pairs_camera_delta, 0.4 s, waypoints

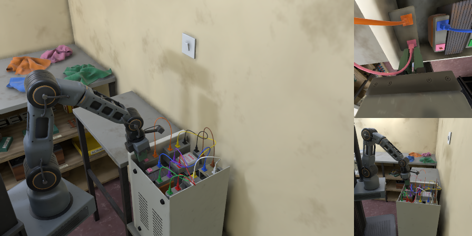R -144 152 1388, 12 78 62, 58 46 -68, 9. Camera 968, 1 -84 -55

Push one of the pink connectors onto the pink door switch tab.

position x=+0 y=+1 z=+1 grip=-9
